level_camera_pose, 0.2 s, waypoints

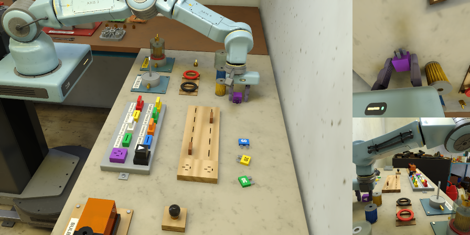R 188 605 902, -1 99 -17, -99 1 13, 39. Camera 620, 0 61 79, 100 0 0
R547651475499599483401501513039

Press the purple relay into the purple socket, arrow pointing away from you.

R547651476499599483401501513039
